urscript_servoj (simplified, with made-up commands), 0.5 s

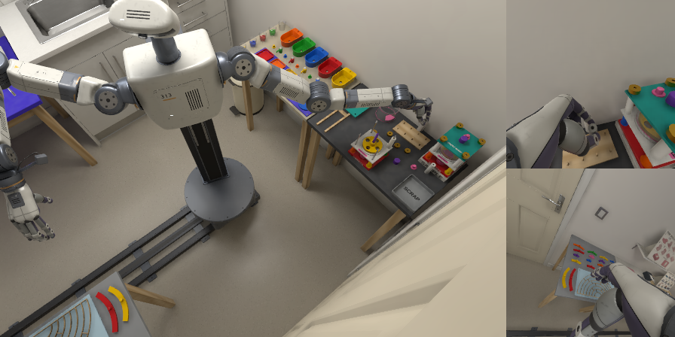R joints 41 123 -41 119 109 -46 8, 390 -487 404, 0 0 -100, 100 0 0, 96, tips 15 -12 123, 21 106 124, 4 106 125, -13 107 122, -28 104 102. L joints 26 50 63 37 -13 -43 57, 321 950 143, 47 25 -85, 43 -90 -3, 5, tips 16 -32 124, 15 -61 125, 7 -44 66, -10 -41 59, -21 -41 53. Torso joints 791. Base. Camera 891 60 1276, -46 9 -88, 30 95 -6
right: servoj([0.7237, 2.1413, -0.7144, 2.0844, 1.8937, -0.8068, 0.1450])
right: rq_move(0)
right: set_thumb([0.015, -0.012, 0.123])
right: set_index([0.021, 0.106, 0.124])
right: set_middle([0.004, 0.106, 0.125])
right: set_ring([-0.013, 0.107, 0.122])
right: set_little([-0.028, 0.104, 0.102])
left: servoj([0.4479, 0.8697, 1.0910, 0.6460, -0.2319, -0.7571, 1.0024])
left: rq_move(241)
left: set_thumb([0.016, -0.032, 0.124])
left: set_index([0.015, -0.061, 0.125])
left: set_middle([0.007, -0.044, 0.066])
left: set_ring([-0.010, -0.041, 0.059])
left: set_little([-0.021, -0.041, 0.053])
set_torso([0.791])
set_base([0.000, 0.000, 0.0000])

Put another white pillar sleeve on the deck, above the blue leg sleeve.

right: servoj([0.7247, 2.1419, -0.7147, 2.0840, 1.8945, -0.8072, 0.1442])
left: servoj([0.3320, 0.7071, 1.1680, 1.1422, -0.1495, -1.0611, 0.8896])
left: rq_move(255)
left: set_thumb([0.016, -0.038, 0.123])
left: set_index([0.016, -0.054, 0.123])
left: set_middle([0.006, -0.044, 0.066])
left: set_ring([-0.010, -0.042, 0.059])
set_base([0.000, 0.000, -0.0002])
